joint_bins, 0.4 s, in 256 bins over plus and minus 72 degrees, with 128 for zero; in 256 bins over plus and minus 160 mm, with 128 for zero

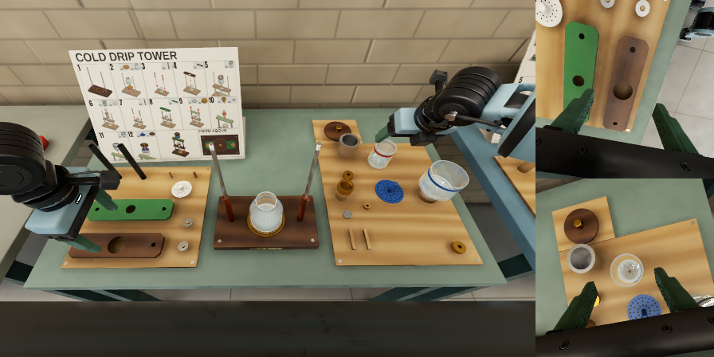R joints 110 55 -98 97 -114 60 -130, 606 -321 134, 44 1 -90, 0 -100 -1, 76. L joints 148 65 -144 128 86 -63 -33, 378 328 123, 0 -1 -100, -100 1 -1, 78. Torso joints 421. Base. Head 0 55. Camera 179 0 569, 57 0 -82, 0 -100 0

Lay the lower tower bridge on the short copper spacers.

127 128 128 127 128 127 128 177 118 129 134 126 124 128 129 186 130 128 128 128 128 128
